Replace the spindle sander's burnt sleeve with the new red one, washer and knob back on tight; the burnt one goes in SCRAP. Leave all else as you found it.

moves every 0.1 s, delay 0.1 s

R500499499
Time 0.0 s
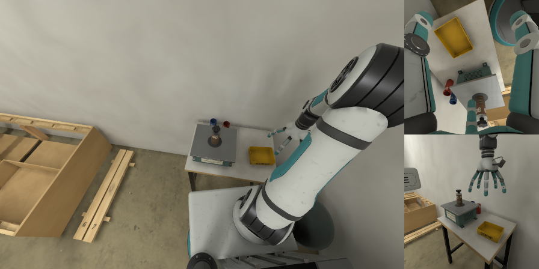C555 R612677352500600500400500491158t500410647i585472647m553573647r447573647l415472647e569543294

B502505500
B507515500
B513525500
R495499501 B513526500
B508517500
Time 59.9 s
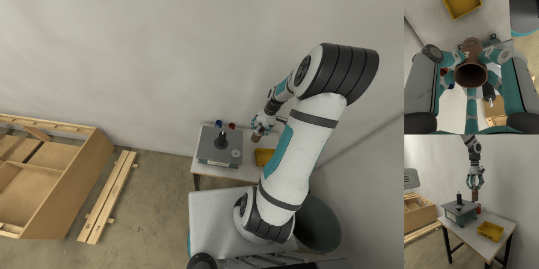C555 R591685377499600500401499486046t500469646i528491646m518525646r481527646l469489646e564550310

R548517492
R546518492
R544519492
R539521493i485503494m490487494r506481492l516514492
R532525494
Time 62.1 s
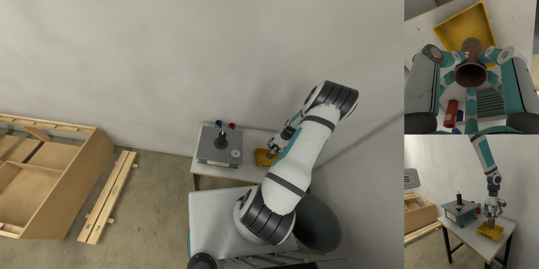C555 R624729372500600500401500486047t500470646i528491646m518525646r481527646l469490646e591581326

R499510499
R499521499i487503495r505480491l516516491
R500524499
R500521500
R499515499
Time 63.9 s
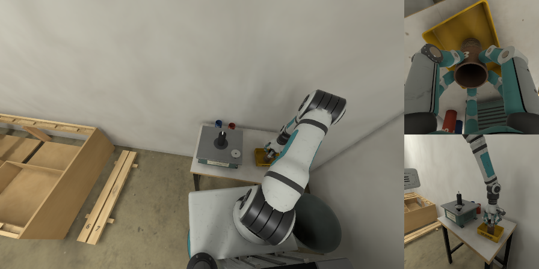C555 R623743372500600500401500486051t500467646i530490646m519526646r480529646l467488647e593592330

Rt500498500i502499500m501502500r498502500l498500500
Rt500493500i508497500m505506500r496505500l494499500
Rt500492500i509497500m505508500r496506500l493499500
Ri507498500m504505500r497503500l495499500
Rr499501500l498499500
hold
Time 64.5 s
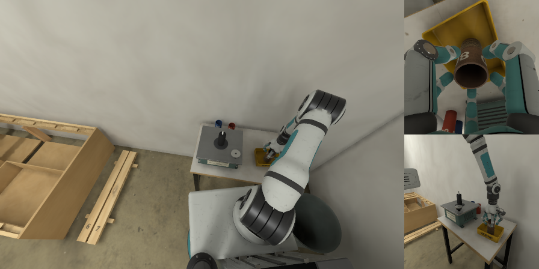C556 R623743372500600500401500486066t500459646i539487646m524533647r475533647l461487647e593592330

R500498499
R500492499
R499483499
R499472499
R499462499
R498459501
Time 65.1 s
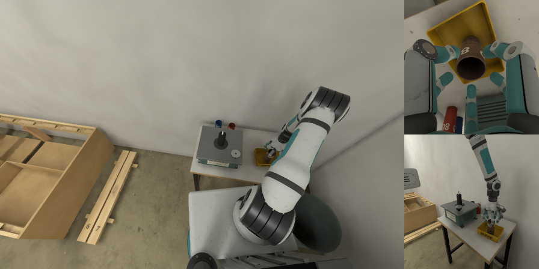C556 R623734372500600500401500486066t500459646i539487646m524533647r475533647l461487647e591583327

R496461503
R490468508
R483475515
R474484522
R469491528
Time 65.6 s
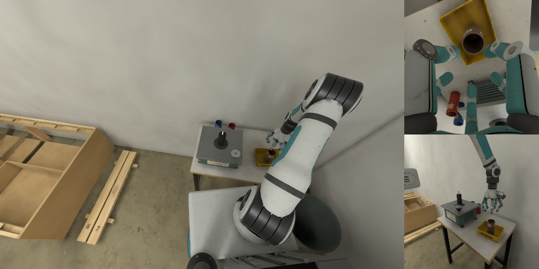C555 R618717378500600500401500486066t500459646i539487646m524533647r475533647l461487647e583573325

R465496532
R462499534
R461500534
R462500535
R462500535
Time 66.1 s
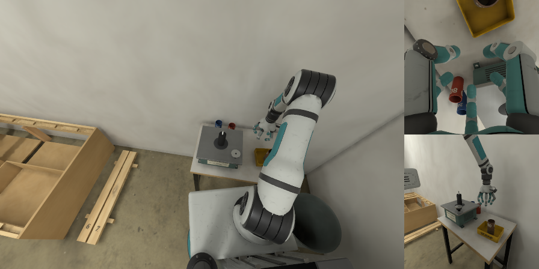C556 R598715396500600500401500486066t500459646i539487646m524533647r475533647l461487647e572578334

R462501534
R462500535
R462500535
R463501533
R465502531
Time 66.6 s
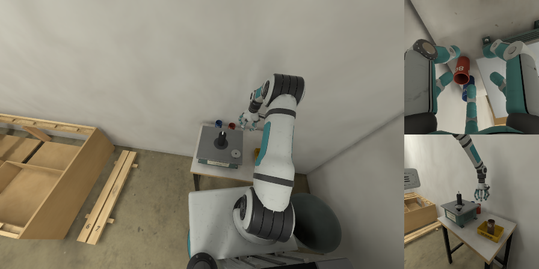C556 R577716416500600500401500486066t500459646i539487646m524533647r475533647l461487647e560587342

R470505527
R475509523
R481514518
R485516513
R492510507
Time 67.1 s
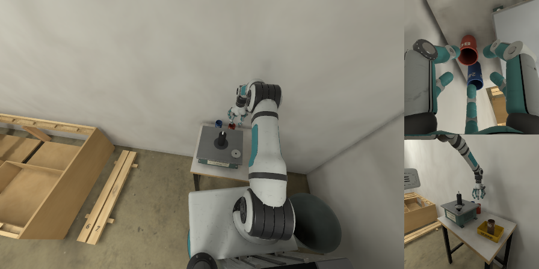C556 R563722430500600500401500486066t500459646i539487646m524533647r475533647l461487647e554601347

hold
hold
R501499498
hold
hold
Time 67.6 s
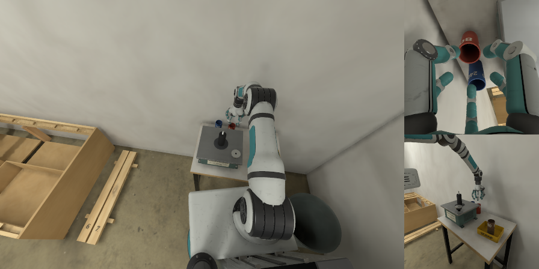C556 R561724431500600500401500486066t500459646i539487646m524533647r475533647l461487647e554602348

hold
R502499500
hold
hold
hold
R499511501
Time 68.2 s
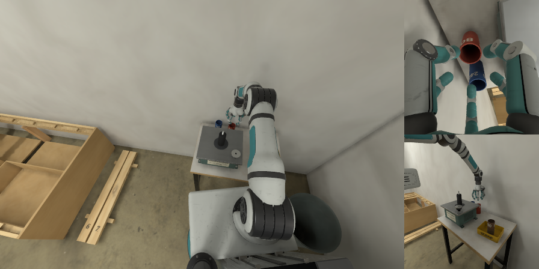C556 R562724431500600500401500486066t500459646i539487646m524533647r475533647l461487647e554602348

R499523503
R499529502
R500527500
R501525499
R501522499
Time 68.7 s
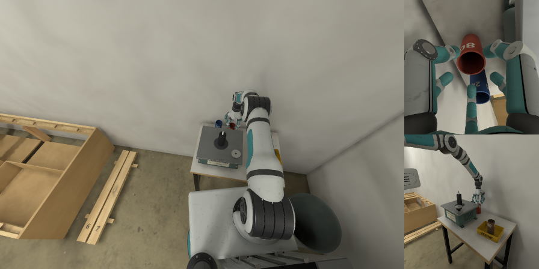C556 R561738433500600500401500486066t500459646i539487646m524533647r475533647l461487647e554616350

R500518499
R500512499
R500506499
hold
hold
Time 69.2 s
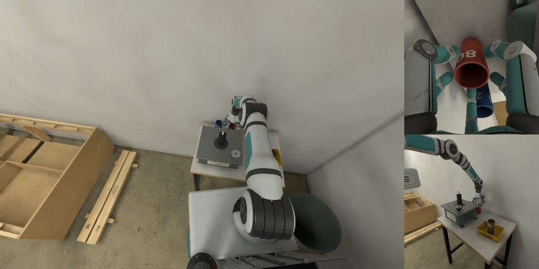C556 R561744433500600500401500486066t500459646i539487646m524533647r475533647l461487647e554622350

hold
Rt500502501i497501500m498497500r502497500l504501500
Rt500506501i494502500m496495500r504495500l507503500
Rt500509500i491503500m494492500r506492500l510503500
Rt500506500i496501500m497496500r503496500l505502500
Rt500506500i495501500m497496500r503496500l505502500
Rt500501499i499500499m499499499r501499499l502501499
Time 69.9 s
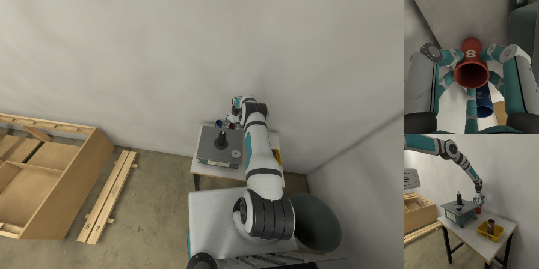C556 R561744433500600500401500486051t500467647i532490647m520527647r480527647l469490647e554621350

Rt500506498i492503497m494493497r505493497l509503497
Rt500510495i485505494m490487493r509488494l516505493
Rt500513494i482506492m488484491r511485492l519506491
Rt500512495m489484492r510486493
R501494499
R501485499
R500473499
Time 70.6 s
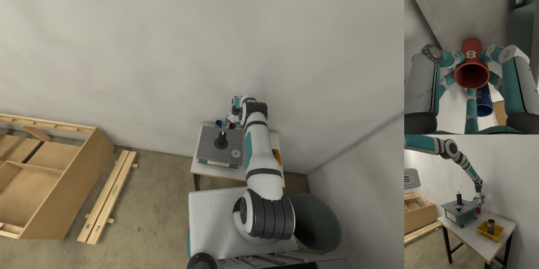C556 R561742433500600500401500486047t500469646i530490646m519526646r482525646l471491646e554619350

R500461498
R500453499
R501450499
R500451499
R500451499
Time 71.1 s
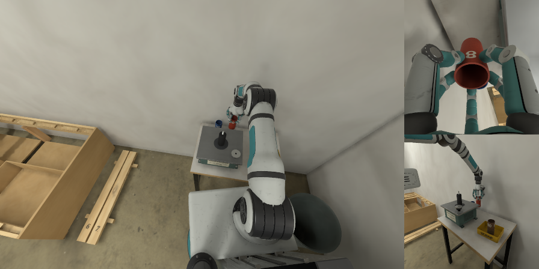C556 R561717433500600501401500486047t500469646i530490646m519526646r482525646l471491646e553599347

R499452497
R498453493
R494456488
R490460481
R487463474
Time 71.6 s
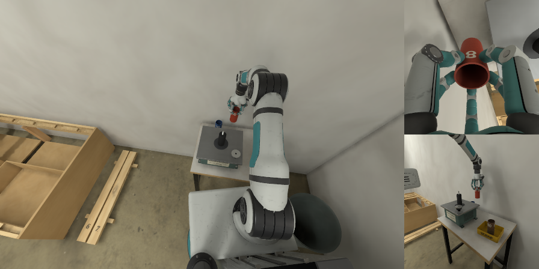C556 R558693428500600501401500486047t500469646i530490646m519526646r482525646l471491646e551579339

R484466468
R480469463
R478472460
R478472459
R478472459i484507493m491484492l518505492
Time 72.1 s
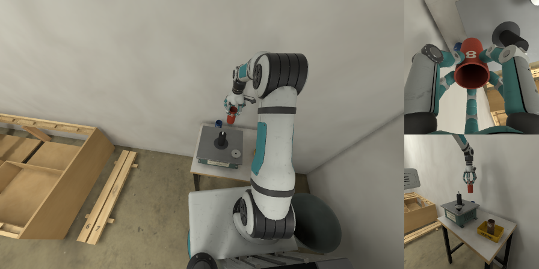C556 R547676408500600501401500486047t500469646i530490646m519526646r482525646l471491646e546557322

R479473459
R479474459
R482480464
R486490472
R490502482
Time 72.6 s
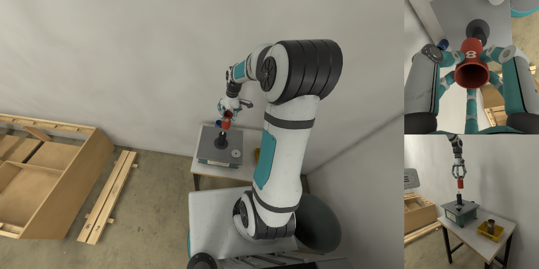C555 R537665388500600501401500486047t500469646i531490646m519526646r482525646l471490646e542544305

R496513491
R499521496
R501525498
R501519498
R501508498
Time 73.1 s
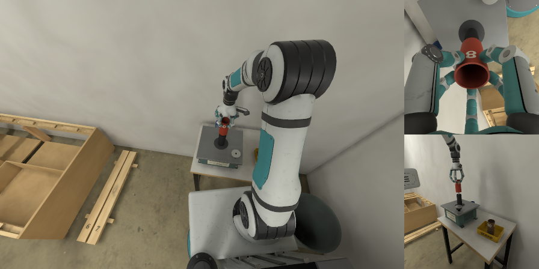C556 R535675386500600500401500486047t500469646i531490646m519526646r482525646l471490646e542546308

R501500499500500500500
hold
hold
R501503500
R501507501
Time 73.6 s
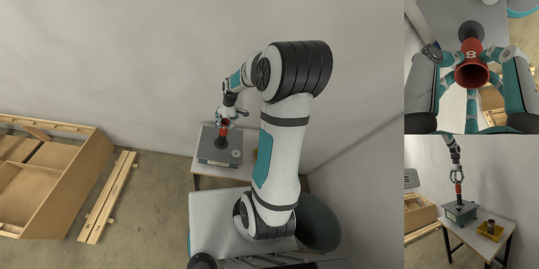C555 R535676386500600500401500486047t500469646i531490646m519526646r482525646l471490646e541547309

R501508500
R502507499
R502506499
R501506499
R501510499
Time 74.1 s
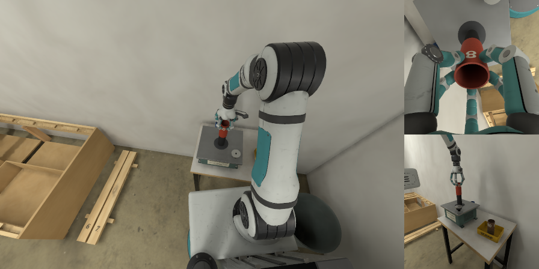C555 R535681386500600500401500486047t500469646i531490646m519526646r482525646l471490646e541549312

R501514499
R501518499
R501521499
R501525498
R501528499
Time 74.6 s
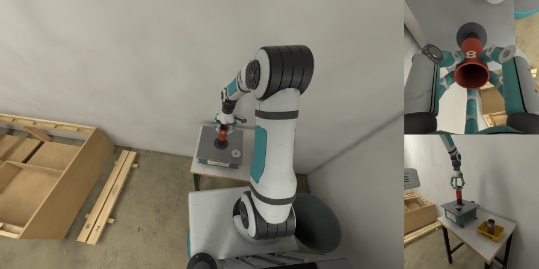C555 R535692386500600500401500486047t500469646i531490646m519526646r482525646l471490646e541554318

R501529499
R501527499
R501521499
R501514499
R501509499
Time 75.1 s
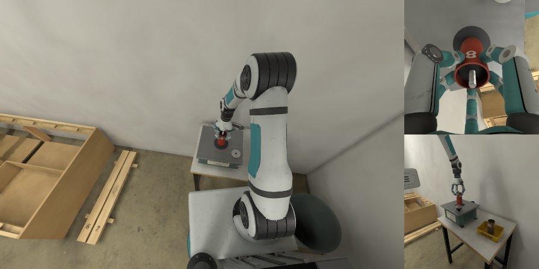C556 R535706386500600499401500486047t500469646i531490646m519526646r482525646l471490646e540561326

R501506499
R501503499
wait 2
Rt500506498i491504497m495492497r505494498l509502497
Rt500499500i499500500m500499500r500499500l501500500
Ri501500500m500501500r499500500l499500500
Rr499500500
Rt500499500m500500499r500501500l499500500
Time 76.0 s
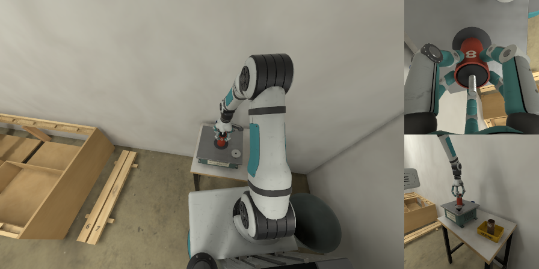C555 R535707386500600500401500486050t500467646i532489646m520527646r481526646l469490646e540562327

Ri501500500m501500500r500501500
Rt500495500i504499500m503503500r497504500l495498500
Rt500491500i509497500m506508500r494509500l490497500
Rr495507500l491497500
Ri505498500m503505500
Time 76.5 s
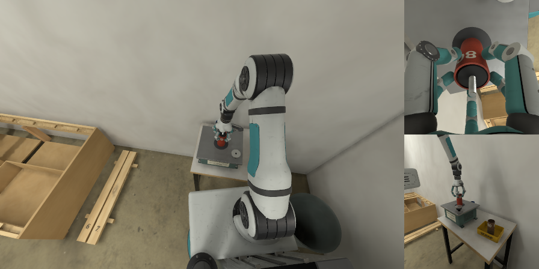C556 R535707386500600500401500486066t500459646i539487646m525533646r476533646l461488646e540562327

hold
hold
R501495499
R501487499
R501478499
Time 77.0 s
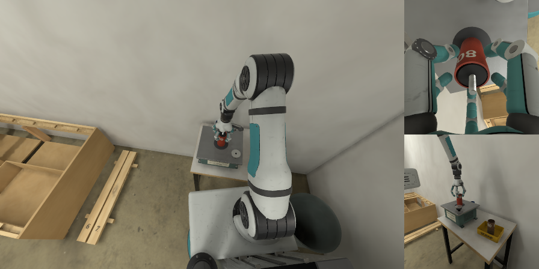C556 R535705386500600500401500486069t500457646i541487646m525535646r475534646l459487647e540560325

R501470499
R502467498
R502468498
R506474493
R512483485
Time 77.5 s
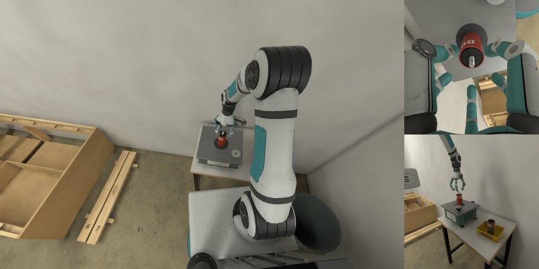C555 R536689385500600500401500486069t500457646i541487646m525535646r475534646l459487647e541551316

R520494477
R526504469
R529510464
R530513463
R527516468
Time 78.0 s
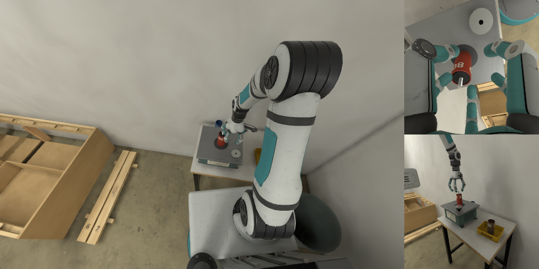C555 R549692368500600500401500486069t500457646i541487646m525535646r475534646l459487647e547546308

R521520475
R513525483
R507530491
R503525496
R501511499
